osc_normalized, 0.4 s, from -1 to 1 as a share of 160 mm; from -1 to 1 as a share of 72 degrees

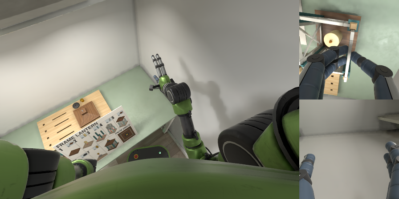R 529 -100 445, 96 25 -8, 7 2 100, 126, tips 0 -75 146, 12 74 147, -12 74 147. L 94 664 193, 2 -6 -100, -50 86 -6, 1, tips 0 9 145, 12 -8 147, -12 -9 146. Base. Head -8 64. Camera 93 -7 977, 43 -6 -90, -14 -99 0

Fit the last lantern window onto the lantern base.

[0.000, 0.000, 0.000, 0.000, 0.000, 0.000, -1.00, 0.000, 0.000, 0.000, 0.000, 0.000, 0.000, 0.000, 0.000, 0.000, -0.005, 0.003, -0.110, -0.004, 0.001, -0.006, 1.00, 0.000, 0.000, 0.000, 0.000, 0.000, 0.000, 0.000, 0.000, 0.000, 0.000, 0.000, 0.000, 0.000, 0.000]
